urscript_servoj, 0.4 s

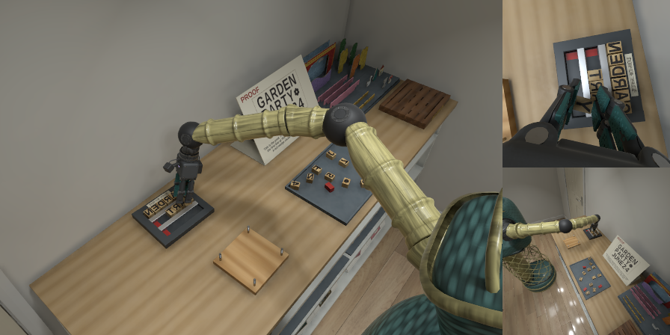R joints 100 27 58 65 -49 -63 -42, 937 -136 99, -4 33 -94, 91 -37 -17, 31. Torso joints 697. Base. Camera 124 343 1149, 50 -50 -71, -70 -71 1
servoj([1.7487, 0.4659, 1.0154, 1.1414, -0.8617, -1.0965, -0.7362])
rq_move(184)
set_torso([0.697])
set_base([0.000, 0.000, 0.0000])

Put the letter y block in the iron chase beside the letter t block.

servoj([1.6706, 0.4042, 1.1192, 1.0783, -0.8725, -1.0627, -1.0687])
rq_move(202)
set_torso([0.696])
set_base([0.000, 0.000, 0.0002])
